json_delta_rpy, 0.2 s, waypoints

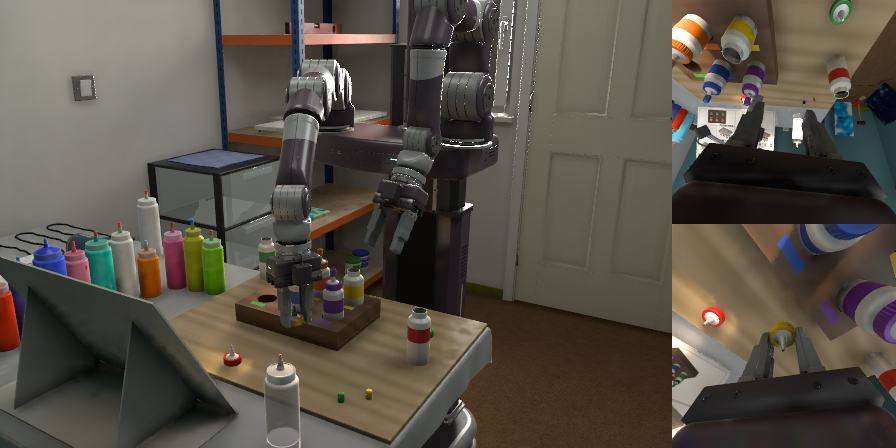R 546 71 85, 5 6 -100, -89 45 -2, 32. L 384 167 207, 55 -7 -83, 14 99 1, 54. Base. Camera 1358 728 597, -79 -54 -30, -57 82 -1

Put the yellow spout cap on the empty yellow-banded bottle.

{"right": {"position": {"x": -16.0, "y": -3.5, "z": 60.7}, "rotation": {"roll": -1.2, "pitch": 0.2, "yaw": 0.0}, "grip": 0.22}, "left": {"position": {"x": -9.1, "y": -32.8, "z": -13.9}, "rotation": {"roll": -2.3, "pitch": -10.7, "yaw": -14.1}, "grip": 0.60}, "base": {"forward": 0.0, "left": -0.1, "turn_left": 0.0}}
